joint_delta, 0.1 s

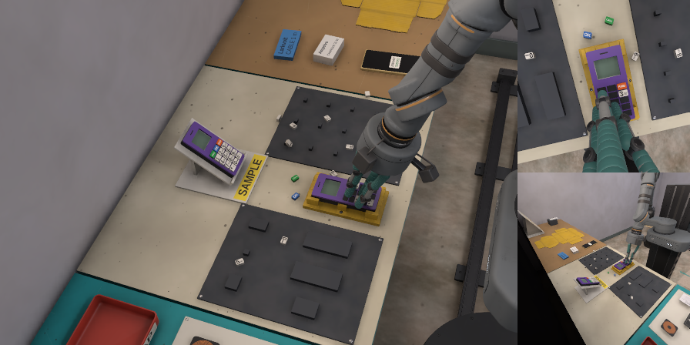R joints 83 -107 23 133 -41 13 28, 407 -42 833, 28 0 -96, 47 -87 14, 19. Torso joints 689. Camera 265 735 1830, 27 -59 -76, -94 -34 -7

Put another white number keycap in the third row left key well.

R504497502499498498503497
